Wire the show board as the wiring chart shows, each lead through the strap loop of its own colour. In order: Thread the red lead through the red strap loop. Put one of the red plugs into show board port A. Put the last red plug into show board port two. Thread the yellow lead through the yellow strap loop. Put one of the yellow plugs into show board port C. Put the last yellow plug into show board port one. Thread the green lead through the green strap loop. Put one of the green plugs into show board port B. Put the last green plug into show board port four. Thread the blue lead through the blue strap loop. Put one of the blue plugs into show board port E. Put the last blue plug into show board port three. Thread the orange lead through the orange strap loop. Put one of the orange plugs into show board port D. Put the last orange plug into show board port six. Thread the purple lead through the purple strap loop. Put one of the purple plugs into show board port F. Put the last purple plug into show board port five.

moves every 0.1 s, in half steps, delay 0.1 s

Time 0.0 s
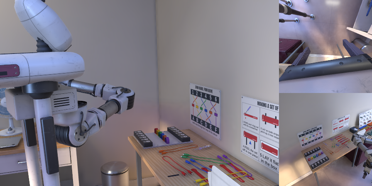C509 R395602603500600499447501585110e480565581

hold
B501501499
B503504498
B506509496
B509514494
B512518492
B515522490
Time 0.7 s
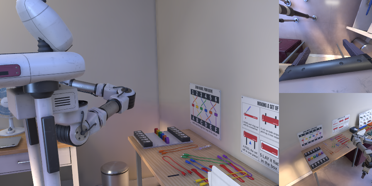C509 R396602606500600500448501585110e481565584

B517526488
B520530486
B522534484
B525537483
B527539481
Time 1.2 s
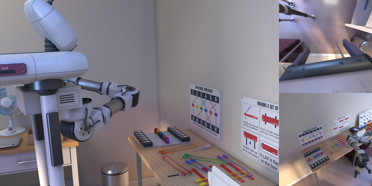C509 R402602622500600500451501587110e486565596

B529541481
B530543479
B531545479
B531546478
B532547478
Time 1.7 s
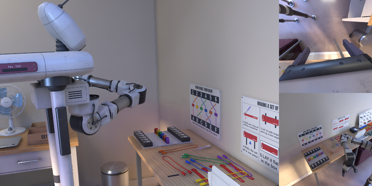C509 R414602645500600499458501591110e495565613

B532547478
B532547478
B532546478
B531545479
B530544480
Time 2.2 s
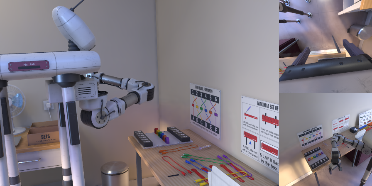C509 R428602671500600499465501594110e507565633

B528542481
B526539481
B524536483
B523533484
B521530486
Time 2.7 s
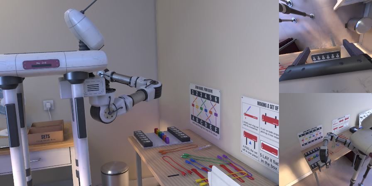C509 R443602692500600499471501596110e519565649

B518526488
B514522490
B511518492
B509514494
B506509496
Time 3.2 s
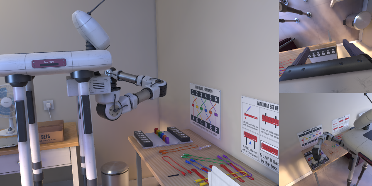C509 R452602705500600499475501597110e526565658

hold
hold
hold
hold
hold
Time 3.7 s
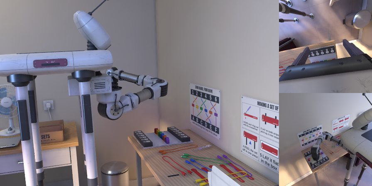C509 R454602707500600499476501597110e527565660

R522506490500518500460e517476471
R550510479500538500460e535464442
R586518464500564500460
R606524455500582500500
R619526449500594500460
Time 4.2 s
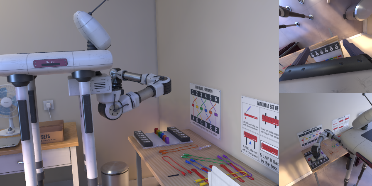C509 R463604703500600500499500600106e534560650

R621526449500596500460
R623526449500596500460
R623528449500596500460
R620526445500596500460
R618526444500596500462
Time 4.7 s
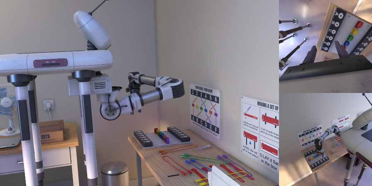C509 R493610690500600500573500568055e546561618

R613526439500596500500
R607528434498596500500e496508386
R597528428500596498500e489508389
R592526421500596498500
R581526414500596500500
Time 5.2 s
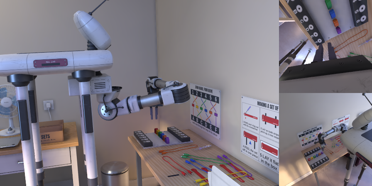C509 R520617674500600500600500491017e547563587

R576526409500596500500
R566526401500596500500
R556526393500596500500
R545526382500596500500
R535526376498596500500
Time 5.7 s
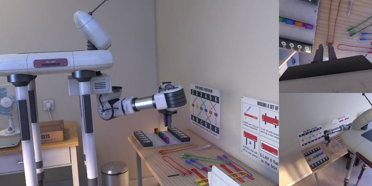C509 R538624650500600500559501420017e537563559

R523526370498594500500e413504390
R516526366500590500500e402510397
R512526365500588500500
R510524366500588500500
R511526370498590500500
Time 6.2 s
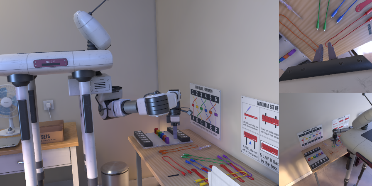C509 R544631617500600501483501402017e513564532

R514530375498590500500
R518538392498590500500
R522544414500586500500
R519540446500570500500e474520488
R515530469500548500500
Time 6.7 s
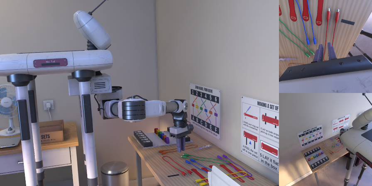C509 R547639588500600500418500442017e491566519

R510514489500524500500
hold
R500500500
hold
hold
R498516507
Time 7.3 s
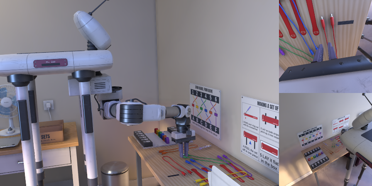C509 R549643584500600500408500462017e489568518

R493532512
R488548517500502500500
R487552516
R491550513
R496542507
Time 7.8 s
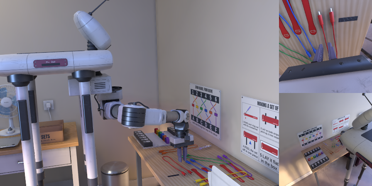C509 R547651587500600500407500463017e492572519

R499534504
R499526502
R500514500
hold
hold
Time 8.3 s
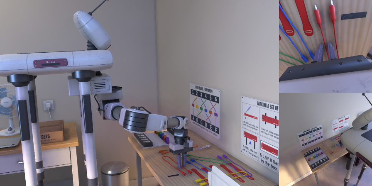C509 R547659588500600500407500463017e493576519

R500508498
R500510498
R500512498
hold
hold
R500512498500502500484
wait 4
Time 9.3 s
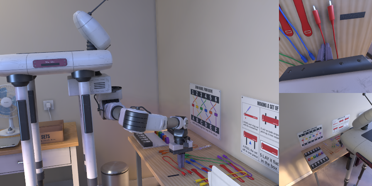C509 R546659588499600500407499463002e494576519

hold
R504498501
R502474501500498498500
R499434504500484498500
R489396507499464496500
R484376512499444494500e475438500
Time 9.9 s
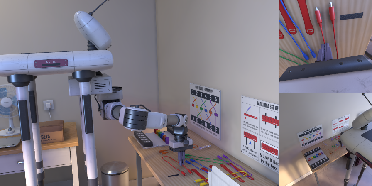C509 R547653588500600500408500460002e493573519

R481368515496430493500e471442499
R479366516496422493500
R479364516494422493500
R476366520492420494500
R469370526492416494500
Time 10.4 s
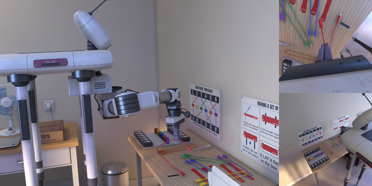C509 R542620592507600499446503416002e485558519

R458382537492412494500
R441396552491408496500e521488509
R430430573491408496500
R427470595491408498500
R443506611492408500500
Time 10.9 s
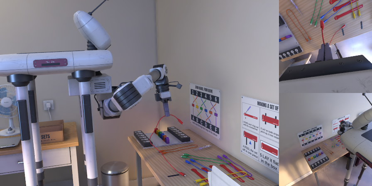C509 R531593603513599500519497402002e488552522

R470522625494406500500
R496530631496404499500
R515532634496404499500
R527536633498404500500
R534536636498406500500
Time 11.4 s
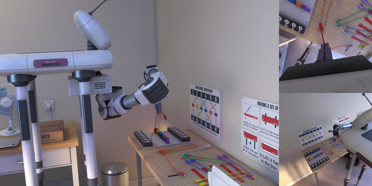C509 R524597633513599504585492448002e518550541

R536536635500408500500
R535536633500408502500
R535536631501408504500
R537536631501408504500
R537536631501408506500e546554627
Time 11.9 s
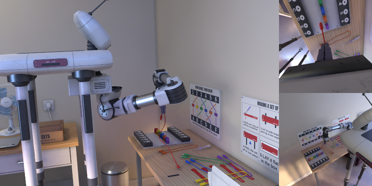C509 R533605666504599510596494526002e541559571

R536536629501410506500e535552629
R536536627502412508500e522548630
R535536625502414508500e510540631
R535536623502414508500e498532641
R535536621502414508500e486526648
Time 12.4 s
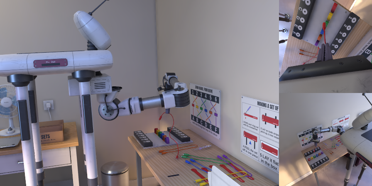C509 R541613695490599509557498582002e549571604

R532538620500418508500e471522647
R531544616500424508500e456520655
R524558603500438506500
R515572585500458506500
R509574562499476504500
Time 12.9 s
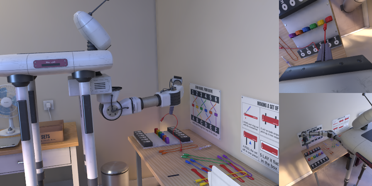C509 R549624726478597497485500599002e541576640

R504566540
R501546522500498500500
hold
hold
hold
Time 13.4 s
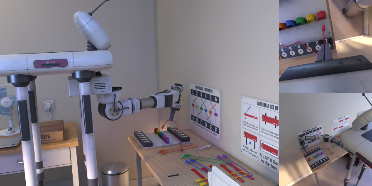C509 R550637736476597494475500597002e533582654

hold
hold
R485512500500496500500
R469524500500492498500
R462534497500492498500
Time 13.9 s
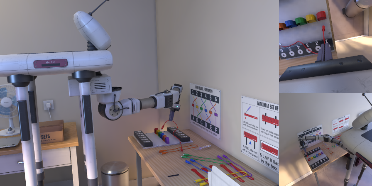C509 R548638735476597493473500596002e534582654

R466536496501494498500
R471538493501498498500
R471538493501498496500
R473536492503500495500
R473534492503500495500
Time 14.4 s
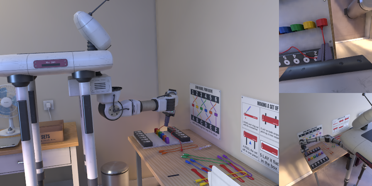C509 R540647734480598493469500595002e536587650

R473528492502500493500
R469524493502500491500
R469520491502500491500
R469514491504500491500
R471510491502500491500
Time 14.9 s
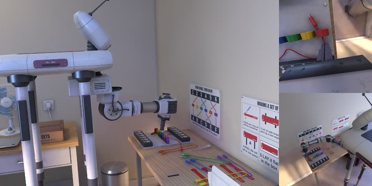C509 R533653732486599495470500595002e539590645

R474506494502500493500
R483504496
hold
hold
hold
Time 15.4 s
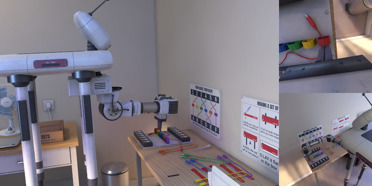C509 R528655731490599497470500595002e540590643

R500500500500500500519
hold
hold
hold
hold
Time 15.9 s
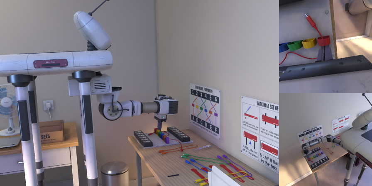C509 R528655731490599497470500595008e540590643

hold
R502492500
R502474500
R500454500
R500438500
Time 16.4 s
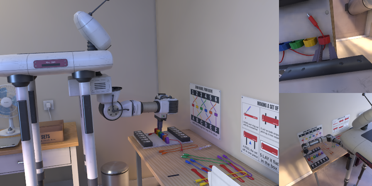C509 R529652731490599497470500595021e540589643

R500438500
R500452500
R498470500
hold
R500496500
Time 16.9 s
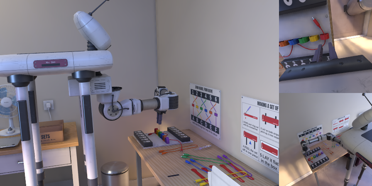C509 R528640731490599497470500595021e540583643

hold
hold
R498498499501516496500
R495494495502536491500
R487490491500560485500e507490488
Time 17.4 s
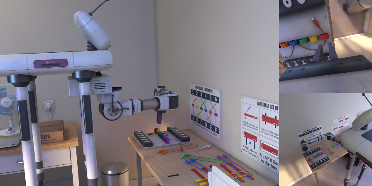C509 R528639731492600498476500597021e540582642

R483488490500580482500
R479488489497596478500
R478490487495604479500
R476494487491606480500
R476502487485606481500
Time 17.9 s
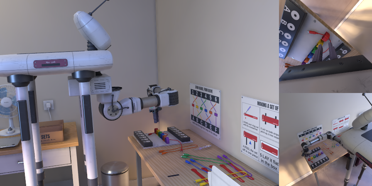C509 R524637728508600496549500587021e540577642

R478504487482606484500
R478508487479606489500e471492549
R478508487477606491500e473490540
R476508487474606496500e472480538
R478508487473606500500e481492523
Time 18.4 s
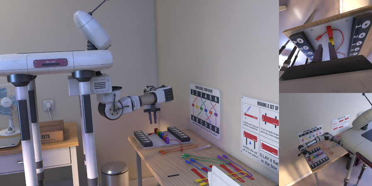C509 R518638725504596471599500514021e534574653

R479510489476606504500e494508508
R481526488479598507500
R483536490482586511500
R488538493488564509500
R492530494491542506500
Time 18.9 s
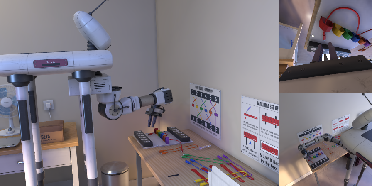C509 R513644722470588464577500436021e533577655

R495518497497520503500
hold
hold
hold
R500518500
R502538500502500500500
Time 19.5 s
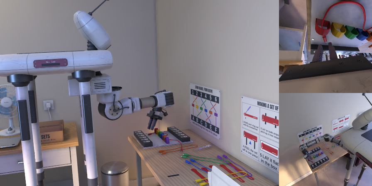C509 R512647722464587466568500426021e535581652

R502548500
R502540500
R500522500
hold
R500502502
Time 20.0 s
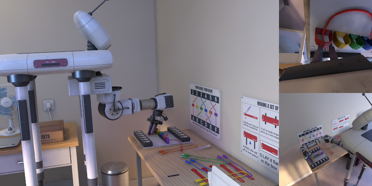C509 R513655722464587467568500426021e534585653

hold
hold
R500502500502500500479
hold
hold
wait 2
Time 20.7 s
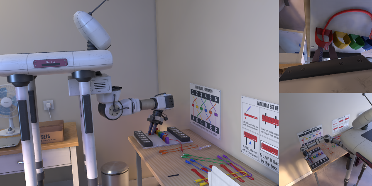C509 R513655722464587467567500426018e535585652

R498502500500500500500
hold
hold
R495494497503502497500
R490482492512504489500
R483466488521506476500
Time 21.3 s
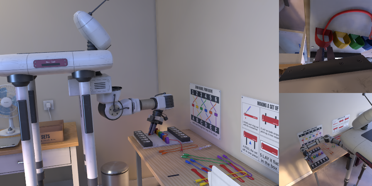C509 R513655722464587467567500426011e535585652

R476452487531510466500
R469444493538514453500
R465438501544516444500
R463436507548518434500e484384485
R461438510550518428500e470404512
